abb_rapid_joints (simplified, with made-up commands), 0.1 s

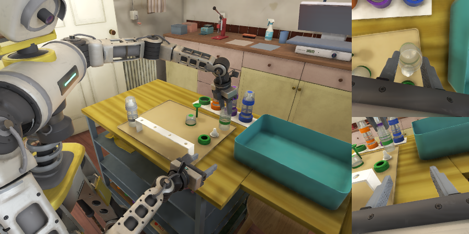R joints 18 21 -60 93 -40 -14 -111, 463 58 61, 72 67 -19, 68 -73 0, 72. L joints 83 39 -96 63 -101 69 51, 605 323 119, 23 10 -97, 41 -91 0, 40. Torso joints 459. Base. Camera 337 -503 603, 4 85 -53, 100 -6 -2
T_ROB_R: MoveAbsJ [18.4,21.2,-60.4,93.0,-40.3,-14.2,-111.4], v10, fine, tool0;
T_ROB_R: g_MoveTo 71.7;
T_ROB_L: MoveAbsJ [83.0,39.4,-96.3,62.6,-101.2,68.5,51.0], v10, fine, tool0;
T_ROB_L: g_MoveTo 40.1;
Set_torso [459.2];
Set_base [0.0,0.0,0.0];

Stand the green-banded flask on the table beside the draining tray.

T_ROB_L: MoveAbsJ [86.6,41.5,-95.5,67.6,-100.8,72.9,53.1], v200, fine, tool0;
T_ROB_L: g_MoveTo 35.2;
Set_base [0.0,-0.1,0.0];
